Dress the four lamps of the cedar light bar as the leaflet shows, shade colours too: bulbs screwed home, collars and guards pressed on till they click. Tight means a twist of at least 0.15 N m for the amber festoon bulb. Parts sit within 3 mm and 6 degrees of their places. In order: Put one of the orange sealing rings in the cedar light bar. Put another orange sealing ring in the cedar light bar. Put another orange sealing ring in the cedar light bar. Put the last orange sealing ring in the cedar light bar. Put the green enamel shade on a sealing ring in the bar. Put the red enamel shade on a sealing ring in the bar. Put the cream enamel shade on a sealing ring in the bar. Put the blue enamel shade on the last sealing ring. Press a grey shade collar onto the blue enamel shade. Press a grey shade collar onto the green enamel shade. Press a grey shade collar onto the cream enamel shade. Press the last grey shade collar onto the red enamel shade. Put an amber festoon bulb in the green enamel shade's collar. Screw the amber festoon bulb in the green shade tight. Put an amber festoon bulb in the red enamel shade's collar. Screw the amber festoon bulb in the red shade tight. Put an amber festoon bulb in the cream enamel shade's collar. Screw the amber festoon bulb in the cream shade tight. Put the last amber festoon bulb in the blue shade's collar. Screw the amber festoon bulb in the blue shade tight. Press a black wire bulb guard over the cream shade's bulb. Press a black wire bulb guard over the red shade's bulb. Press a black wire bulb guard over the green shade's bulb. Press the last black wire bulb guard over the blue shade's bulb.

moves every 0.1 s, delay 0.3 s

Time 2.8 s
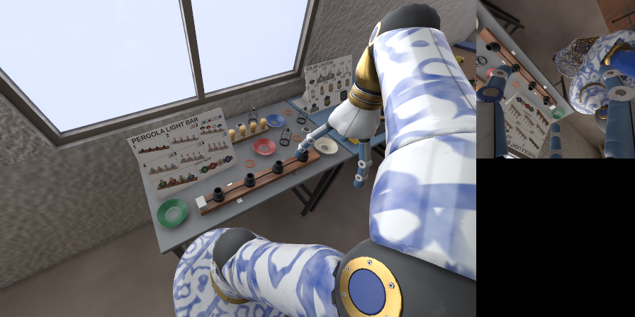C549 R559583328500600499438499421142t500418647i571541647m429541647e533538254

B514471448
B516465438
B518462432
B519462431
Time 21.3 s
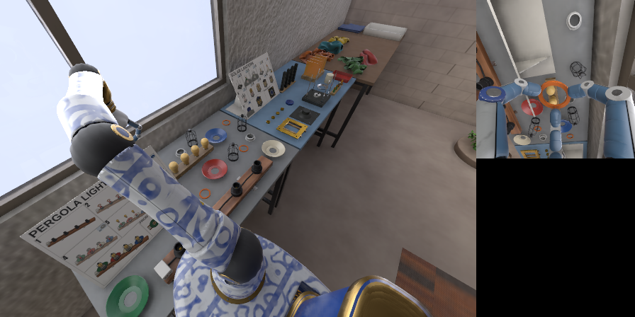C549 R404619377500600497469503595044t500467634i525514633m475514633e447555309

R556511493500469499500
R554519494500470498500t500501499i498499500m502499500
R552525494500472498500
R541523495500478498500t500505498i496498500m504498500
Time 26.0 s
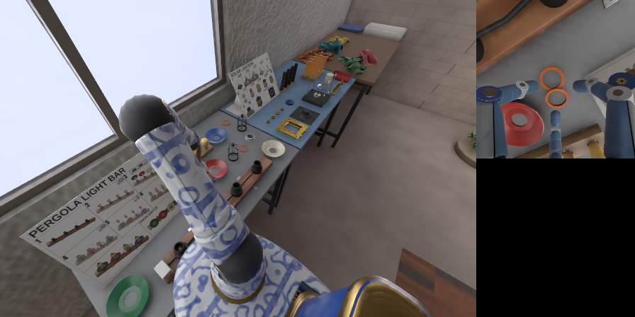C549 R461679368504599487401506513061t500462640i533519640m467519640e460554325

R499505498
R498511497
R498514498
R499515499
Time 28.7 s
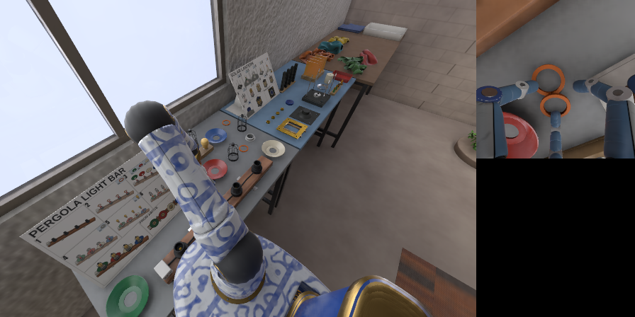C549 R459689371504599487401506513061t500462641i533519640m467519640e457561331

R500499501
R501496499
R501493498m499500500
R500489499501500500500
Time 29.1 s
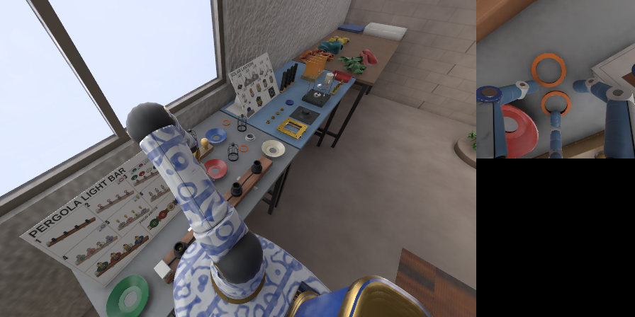C549 R458689373504599487401506513060t500462641i533519640m467519640e457562332

R499487503502500501500
R497488507504500502500
R496490510506500502500
R495493510507500502500
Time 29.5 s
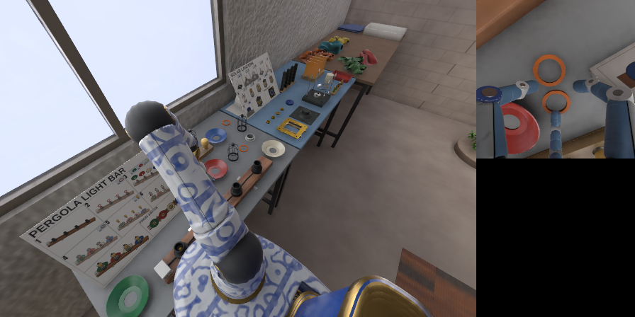C549 R458686373504599488401506513061t500462641i533519640m466519641e458559330

R495495509506500502500
R497497507504500501500
R499499504503500501500
R499500502
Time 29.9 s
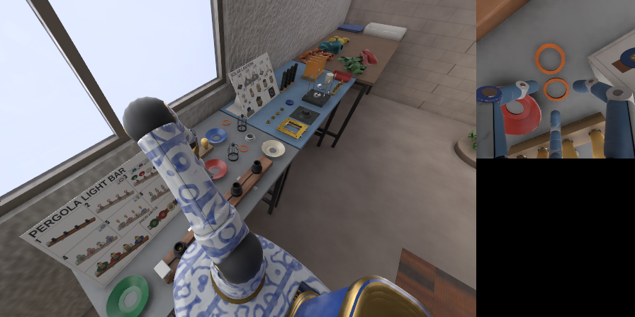C549 R456682377501600497401502514061t500462641i533519640m466519641e459556328

hold
hold
hold
hold
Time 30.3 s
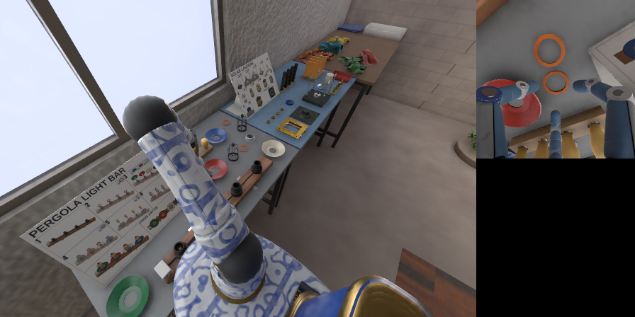C549 R455682379500600500401500514061t500462641i533519640m466519641e460556328

R500506499
R499512498
R499516498e493510505
R499516499e493511506
R500512500e497508506
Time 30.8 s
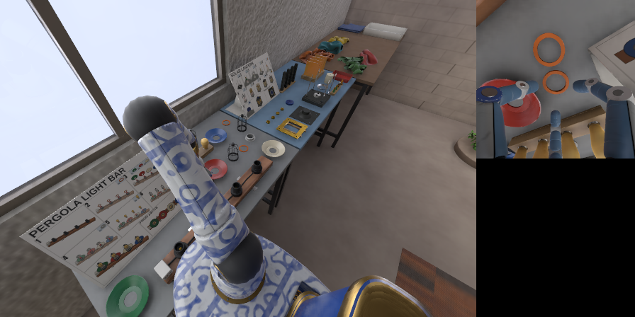C549 R455683379500600500401500514061t500462641i533519640m466519641e459557329

R500507500e500504504
R500506499
R500506500
R500504501
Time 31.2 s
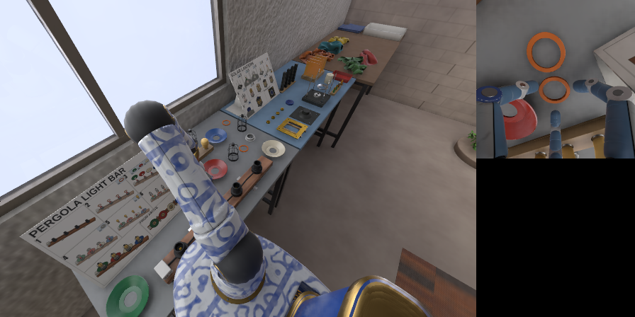C549 R455689379500600500401500514061t500462641i533519640m466519641e457561331

hold
R500502500
hold
Rt500501498i497499497m502499497
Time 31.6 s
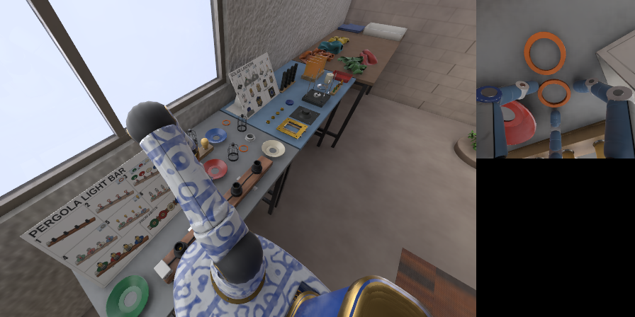C549 R455691379500600500401500514061t500462640i534519640m466519641e457561332

R500504500500500498500t500505494i495498494m504498494
R500505500500500496500m504498494
R499504500500500497500i496498495m504498495
Ri496497497m504498497
Ri496497499m504498498
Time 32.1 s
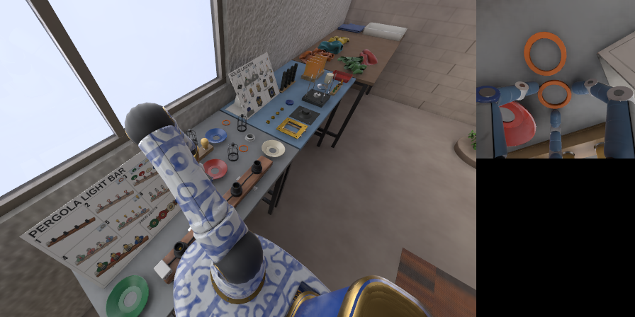C549 R455692378503600500401503514052t500466636i529517635m470517636e455563331

Rt500502498i501500500m500500499
Rt500500502i500500499m501500500
Rt500499503i500500499
R500499500t500498504
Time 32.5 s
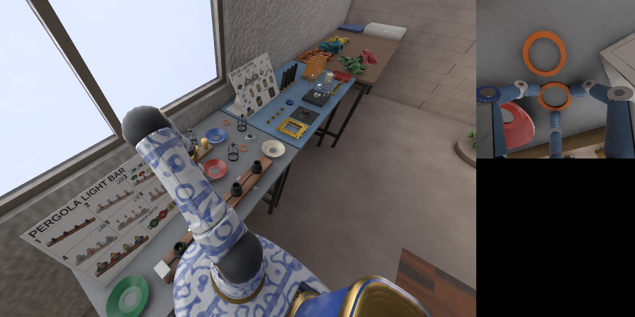C549 R455692378504600500401504514048t500466634i527515633m472516633e454563331

Rt500500501i497499499m502498499
Rt500501499m502498499
Ri498499500
Rt500501498m502499499
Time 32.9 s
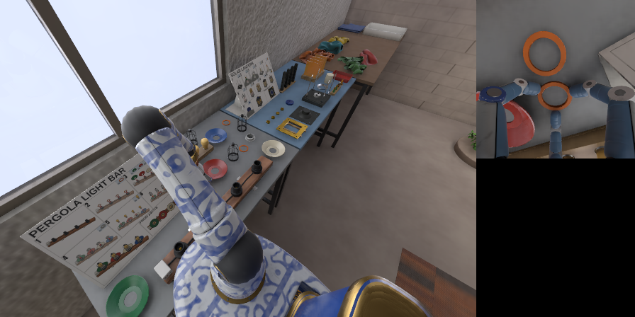C549 R455692378504600500401504514049t500466637i527515632m473516633e454563331

hold
hold
R500499500i498499500
hold
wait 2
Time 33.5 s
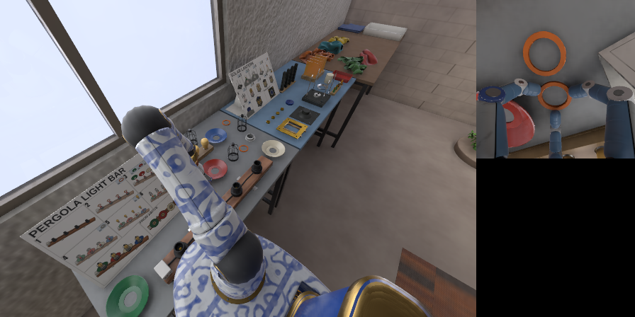C549 R455692378504600500401504514047t500467635i526515632m473515633e454563331

hold
R500499500
R500498500
R501498500
R500497500
R500496500
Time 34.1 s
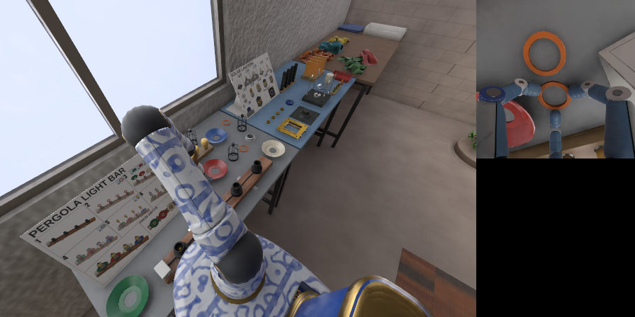C549 R455692378504600500401504514046t500467635i525515633m474515632e454563331

R500494500
R501491500
R503485499
R507479498500499500500
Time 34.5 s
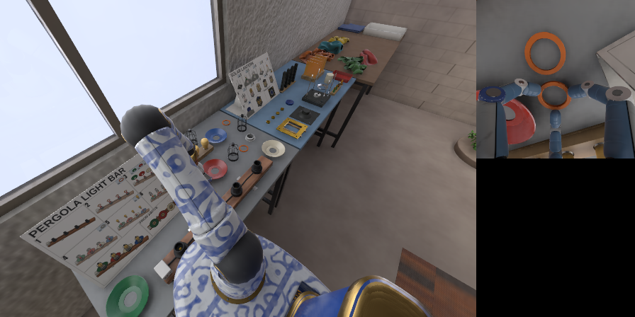C549 R455690378504600500401504514045t500467635i525515633m474515632e455562330

R518475494499497499500
R529474491499493499500
R538475488500488500500
R545476486500484500500
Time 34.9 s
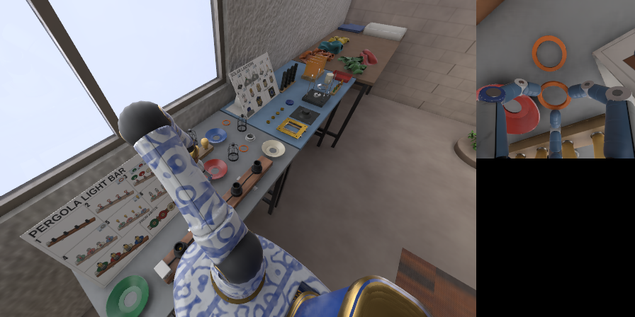C549 R457683378504600500401504513045t500467635i525515633m474515632e459555326

R548477484499482499500
R548478484499481499500e532478485
R546479485499482499500
R542481487500484499500
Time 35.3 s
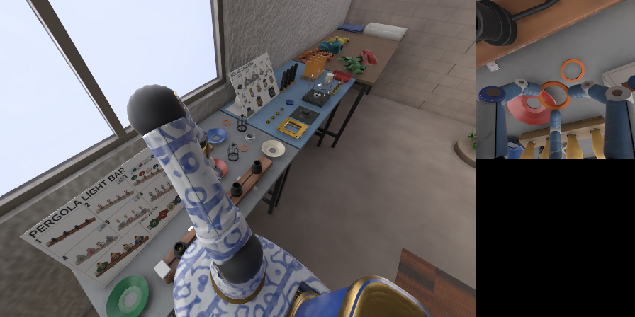C549 R474672372503600501400503493045t500467635i525514633m474515632e473544321

R536486489500488499500
R529492491499492499500
R520500494499495499500
R513506496
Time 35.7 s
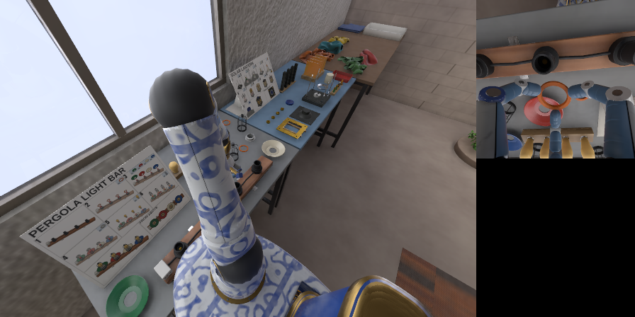C549 R492664366503600502405504469045t500467635i525514633m474515632e485536315

R507507498
hold
R500501500
hold
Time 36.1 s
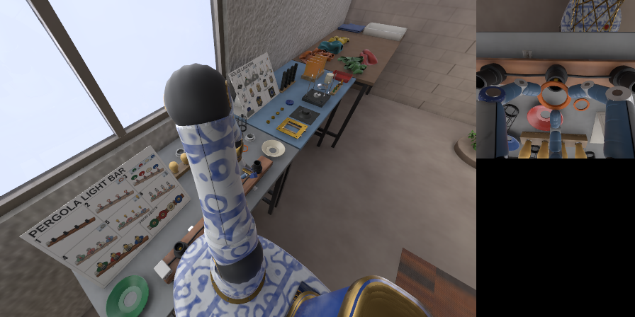C549 R500664364503600502407504463045t500467635i525514633m474515632e488536315

hold
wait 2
R499504498
R498507497
R499509498
